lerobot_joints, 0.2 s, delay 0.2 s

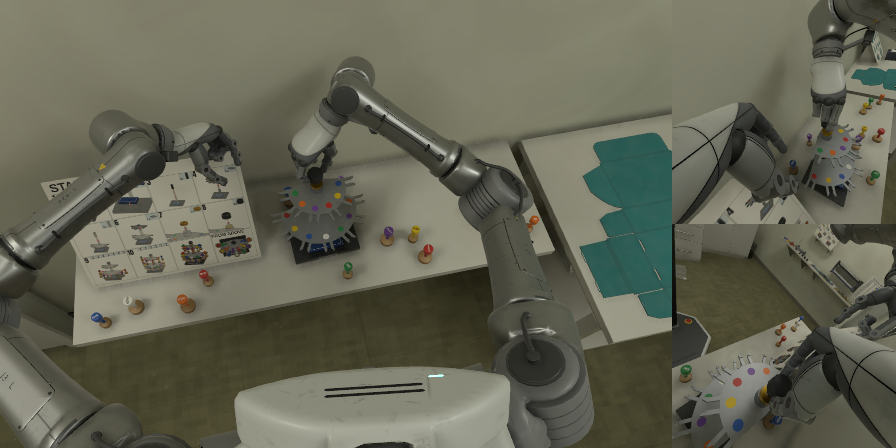R joints 57 31 -36 89 92 -92 -52, 639 -67 255, 0 -1 -100, -34 94 -1, 17, tips 15 28 134, 16 73 135, 7 48 68, -11 47 60. L joints 64 57 -57 105 95 -52 24, 651 108 318, -30 -34 -89, -76 64 1, 21, tips 14 -25 134, 16 -77 135, 7 -47 80, -11 -44 71. Torso joints 813. Base. Camera 81 28 1144, 43 -11 -90, -25 -97 0
{"right_j1.pos": 57.0, "right_j2.pos": 31.1, "right_j3.pos": -36.2, "right_j4.pos": 88.9, "right_j5.pos": 91.7, "right_j6.pos": -91.8, "right_j7.pos": -51.7, "right_grip.pos": 16, "right_thumb_x.pos": 14.9, "right_thumb_y.pos": 28.0, "right_thumb_z.pos": 133.9, "right_index_x.pos": 16.1, "right_index_y.pos": 73.4, "right_index_z.pos": 135.4, "right_middle_x.pos": 7.2, "right_middle_y.pos": 48.3, "right_middle_z.pos": 67.8, "right_ring_x.pos": -10.8, "right_ring_y.pos": 47.1, "right_ring_z.pos": 60.0, "left_j1.pos": 64.1, "left_j2.pos": 57.3, "left_j3.pos": -56.9, "left_j4.pos": 104.7, "left_j5.pos": 95.0, "left_j6.pos": -51.9, "left_j7.pos": 23.6, "left_grip.pos": 20, "left_thumb_x.pos": 14.3, "left_thumb_y.pos": -24.7, "left_thumb_z.pos": 134.0, "left_index_x.pos": 16.3, "left_index_y.pos": -76.8, "left_index_z.pos": 135.4, "left_middle_x.pos": 7.0, "left_middle_y.pos": -47.2, "left_middle_z.pos": 80.1, "left_ring_x.pos": -10.7, "left_ring_y.pos": -43.5, "left_ring_z.pos": 71.4, "t1.pos": 813.1, "forward.pos": 0.0, "left.pos": 0.0, "turn_left.pos": 0.0}

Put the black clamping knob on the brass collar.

{"right_j1.pos": 56.7, "right_j2.pos": 31.1, "right_j3.pos": -36.3, "right_j4.pos": 88.7, "right_j5.pos": 91.5, "right_j6.pos": -91.6, "right_j7.pos": -52.1, "right_grip.pos": 1, "right_thumb_x.pos": 13.9, "right_thumb_y.pos": 45.0, "right_thumb_z.pos": 129.8, "right_index_x.pos": 18.2, "right_index_y.pos": 56.2, "right_index_z.pos": 130.5, "right_middle_x.pos": 7.2, "right_middle_y.pos": 47.7, "right_middle_z.pos": 68.2, "right_ring_x.pos": -10.8, "right_ring_y.pos": 46.5, "right_ring_z.pos": 60.4, "left_j1.pos": 64.1, "left_j2.pos": 57.3, "left_j3.pos": -56.9, "left_j4.pos": 104.7, "left_j5.pos": 95.0, "left_j6.pos": -51.9, "left_j7.pos": 23.6, "left_grip.pos": 20, "left_thumb_x.pos": 14.3, "left_thumb_y.pos": -24.6, "left_thumb_z.pos": 134.0, "left_index_x.pos": 16.2, "left_index_y.pos": -76.8, "left_index_z.pos": 135.3, "left_middle_x.pos": 6.8, "left_middle_y.pos": -46.9, "left_middle_z.pos": 79.9, "left_ring_x.pos": -10.6, "left_ring_y.pos": -43.5, "left_ring_z.pos": 71.5, "t1.pos": 813.1, "forward.pos": 0.0, "left.pos": 0.0, "turn_left.pos": 0.0}
